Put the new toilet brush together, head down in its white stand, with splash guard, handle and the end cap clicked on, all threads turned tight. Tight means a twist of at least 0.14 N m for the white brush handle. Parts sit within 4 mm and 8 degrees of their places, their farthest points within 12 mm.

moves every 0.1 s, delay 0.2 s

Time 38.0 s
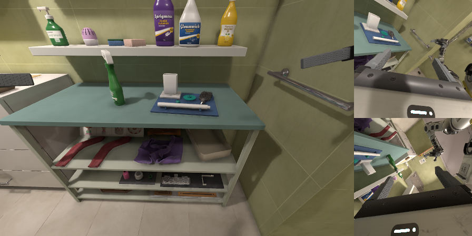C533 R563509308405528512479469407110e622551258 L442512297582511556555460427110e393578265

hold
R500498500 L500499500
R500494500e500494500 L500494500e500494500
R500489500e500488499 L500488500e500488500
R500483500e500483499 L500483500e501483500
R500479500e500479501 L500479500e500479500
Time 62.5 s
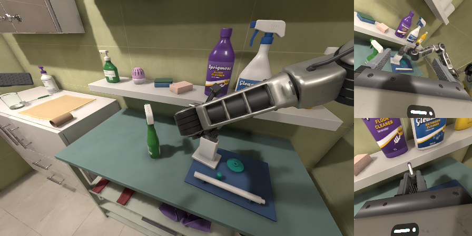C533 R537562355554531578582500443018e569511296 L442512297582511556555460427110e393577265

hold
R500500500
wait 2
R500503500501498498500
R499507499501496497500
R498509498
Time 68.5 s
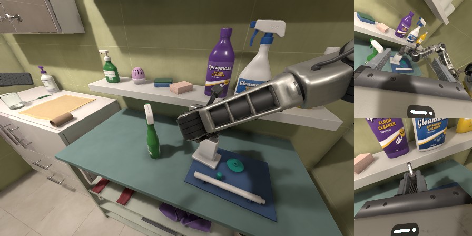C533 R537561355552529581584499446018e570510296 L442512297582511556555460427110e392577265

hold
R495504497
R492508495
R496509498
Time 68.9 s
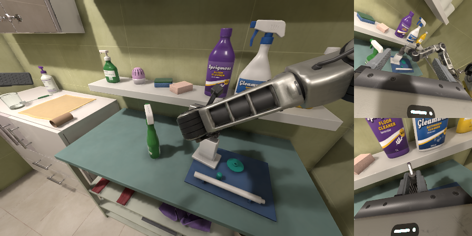C533 R537561355552529581584499446018e570510296 L442512297582511556555460427110e392577265

R502509503
R502508503
R500509500
R499505500
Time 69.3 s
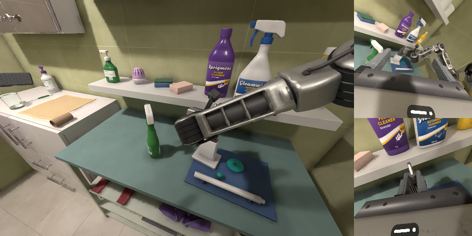C533 R536564354552528581584500446018e568512297 L442512297582511556555460427110e392578266

hold
hold
hold
R500513500
R500527500
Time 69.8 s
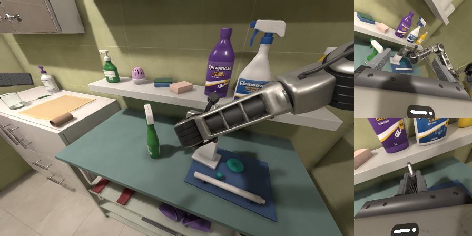C533 R536566354552528581584499446018e568513297 L442512297582511556555460427110e392577265

R500535500
R500536500500499500500
R500534499
R500530499
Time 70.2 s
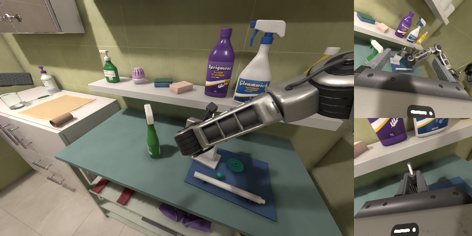C533 R536575354552528581584499446018e566519299 L442512297582511556555460427110e392577265

R499523500
R500517500
R500509500
hold
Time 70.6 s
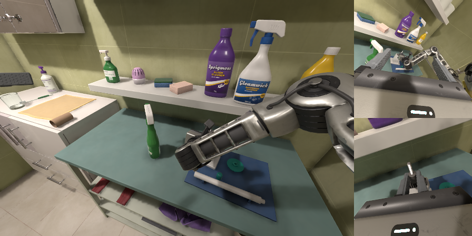C533 R536588354551528581585499447018e563527301 L442512297582511556555460427110e392577265

hold
R500503499500500500524
hold
hold
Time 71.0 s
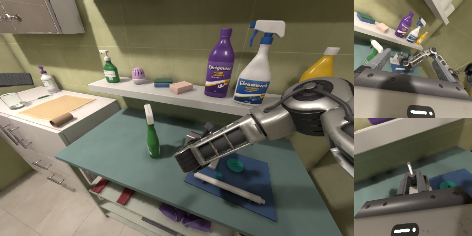C533 R536590354551528581585500447018e563529301 L442512297582511556555460427110e392578265

hold
R500499500
hold
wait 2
R493498486497499501540 L512507507501503505500
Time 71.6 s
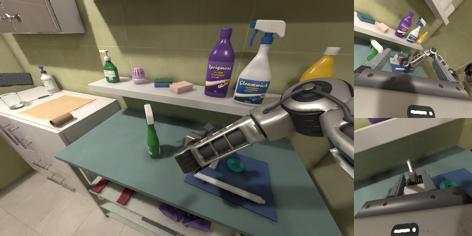C533 R536591354551528581585499447042e563529301 L442512297582511556555460427110e392577265

R488497472495499502540e502498500 L525515514502507510500
R494503470490497505531 L533520518502510513500
R504512474485496507500 L536522519502511513500
R513518477483496507500 L537523521502511514500
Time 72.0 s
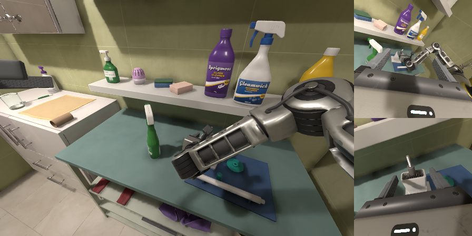C533 R533591346549534580585499448082e563529301 L449516301584518551554466423110e393578266

R518520478483497507500 L537522521503512514500e506491521
R523521480482497507500 L536522521503513513500e511492524
R527521482482498507500 L537522521503513512500e516492525
R531521486482499506500 L536522521503513512500e520491526
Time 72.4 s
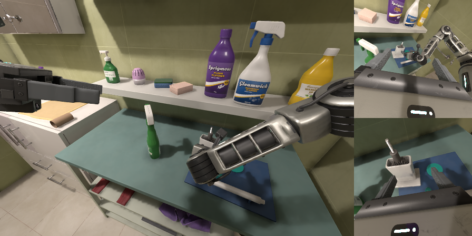C533 R539598337540558571589496454091e575527299 L465526309587534536544479413110e395574272

R532522491482499507500 L536522520503513512500
R532521497482500508500 L533520519503513511500
R531520503483500508500 L530518517502512509500
R526517509485500509500e527510481 L525516514502510508500
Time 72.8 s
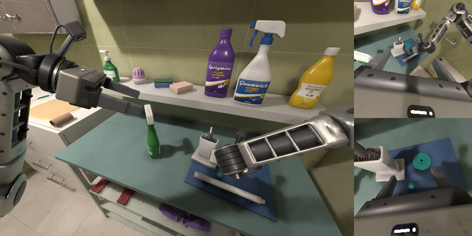C533 R552607331532578554590493457091e593526291 L480535318585548521529489405110e403571283

R522514513487500510500e523513483 L520513512502508506500
R517512514490500510500 L512507507501505503500
R511509514493500508500
R505504509496500505500
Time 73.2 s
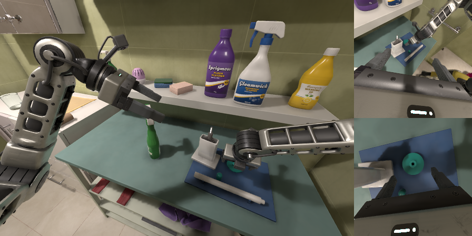C533 R563615335520592535591496458091e605530283 L490542324582557510516494401110e411568291

hold
L500500500
hold
hold
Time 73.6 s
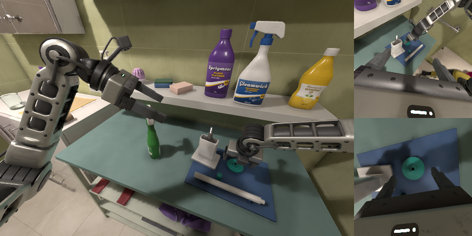C533 R565616339514594530591500458091e607531282 L491542324582557509515494401110e412568291

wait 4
R500501499
hold
hold
hold
R502512504500501500500
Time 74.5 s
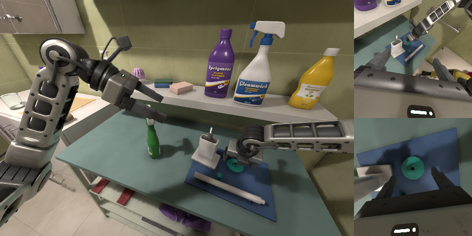C533 R565617338514594531591500458091e607531281 L491542324582557510515494401110e412568291

R504523507
R504525508
R503519506
R501510503
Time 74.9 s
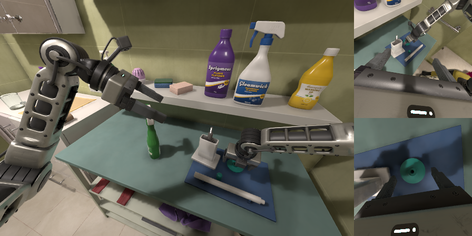C533 R566623340514594530590500457091e606534283 L491542324582557510516494401110e412568291

R500503501
hold
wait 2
R500500500500500499460
R500500500500500499460
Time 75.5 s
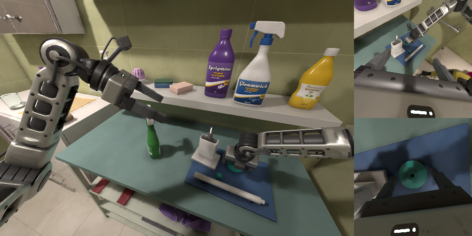C533 R566627341514594530590500457091e604537284 L491542324582557510516494401110e412568291

R500500500500500500460
R500500500500500500490
R500500500500500500490
R500500500500500500490
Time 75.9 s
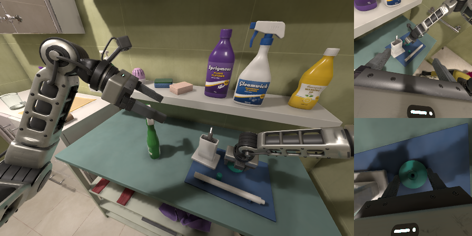C533 R566627341515594530591500457070e604537284 L491542324582557510515494401110e412568291

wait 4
R499483501498498499500
R498465502497495499500
R495452502496493499500
R492449502496491499500
